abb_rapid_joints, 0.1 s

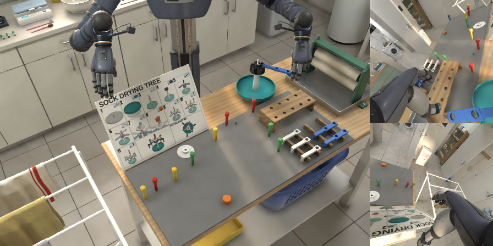R joints 40 38 -24 116 36 -100 35, 546 -240 1195, 0 0 -100, 100 0 0, 96, tips 15 -12 123, 21 106 124, 4 106 125, -13 107 122, -28 104 102. L joints -38 39 45 120 64 -67 -17, 327 483 1053, 0 -1 -100, -100 10 0, 53, tips 15 -13 124, 24 -81 125, 6 -81 125, -10 -40 65, -21 -39 58. Torso joints 896. Base. Camera 1545 81 1984, -71 -5 -71, -1 100 -5
T_ROB_R: MoveAbsJ [39.9,37.7,-24.0,116.2,35.9,-99.7,34.6], vmax, fine, tool0;
T_ROB_R: g_MoveTo 96.0;
T_ROB_R: Set_thumb [15.0,-12.1,123.1];
T_ROB_R: Set_index [21.1,105.7,124.2];
T_ROB_R: Set_middle [4.0,106.3,125.3];
T_ROB_R: Set_ring [-12.5,106.7,121.6];
T_ROB_R: Set_little [-28.2,104.4,102.2];
T_ROB_L: MoveAbsJ [-38.1,38.5,44.5,119.5,64.1,-67.2,-16.5], vmax, fine, tool0;
T_ROB_L: g_MoveTo 53.2;
T_ROB_L: Set_thumb [14.8,-12.7,124.0];
T_ROB_L: Set_index [24.0,-80.7,125.2];
T_ROB_L: Set_middle [6.4,-81.1,124.9];
T_ROB_L: Set_ring [-9.6,-40.5,65.0];
T_ROB_L: Set_little [-21.5,-39.4,58.2];
Set_torso [895.8];
Set_base [0.0,0.0,0.0];

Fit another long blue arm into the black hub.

T_ROB_R: Set_thumb [14.9,-12.0,123.1];
T_ROB_R: Set_index [21.1,105.6,124.3];
T_ROB_R: Set_ring [-12.6,106.7,121.6];
T_ROB_L: MoveAbsJ [-28.8,42.6,37.1,111.7,55.5,-65.6,-6.2], vmax, fine, tool0;
T_ROB_L: Set_thumb [14.9,-12.8,124.0];
T_ROB_L: Set_index [24.0,-80.8,125.1];
T_ROB_L: Set_middle [6.4,-81.2,124.9];
T_ROB_L: Set_ring [-9.6,-40.5,65.1];
T_ROB_L: Set_little [-21.3,-39.4,58.3];
Set_base [0.1,0.0,0.0];
